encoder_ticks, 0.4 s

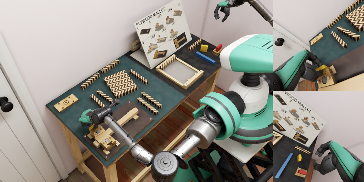R joints 94 73 -47 103 -102 92 -154, 521 -366 257, 0 0 -100, 100 -1 0, 25, tips 15 27 124, 23 67 125, 7 67 126, -10 40 66, -22 40 59. L joints 111 103 -96 99 81 -56 10, 463 575 64, 0 2 -100, -98 -21 -1, 9, tips 14 -33 124, 24 -56 126, 6 -58 126, -10 -43 56, -22 -42 51. Torso joints 183. Base. Camera -228 837 1116, 52 -40 -75, -61 -79 0
3122,2882,1512,3225,892,3100,293,25,15,27,124,23,67,125,7,67,126,-10,40,66,-22,40,59,3306,3218,953,3176,2968,1411,2165,9,14,-33,124,24,-56,126,6,-58,126,-10,-43,56,-22,-42,51,183,0,0,2048

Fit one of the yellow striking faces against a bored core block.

3133,2859,1500,3227,842,3129,369,25,15,26,124,23,67,125,6,67,126,-10,40,66,-22,40,60,3304,3216,950,3174,2968,1415,2165,9,15,-32,124,24,-56,126,6,-58,126,-11,-42,56,-22,-42,51,183,0,0,2048
